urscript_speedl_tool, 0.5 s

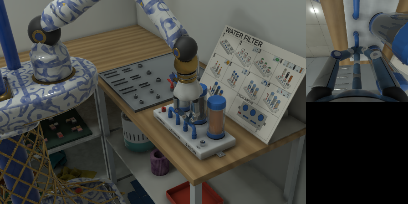R 82 683 1009, 6 100 4, 100 -6 -2, 0, tips 0 -8 147, 7 4 148, -7 4 148. Base. Camera 782, -3 52 85, 100 6 0

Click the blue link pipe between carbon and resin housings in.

speedl(in_tool([-0.001, -0.001, 0.020, 0.00, 0.00, 0.00]), a=5)
rq_move(255)
set_thumb([0.000, 0.005, -0.004])
set_index([-0.009, -0.004, -0.006])
set_middle([0.008, -0.003, -0.006])
set_base([0.000, 0.000, 0.000])
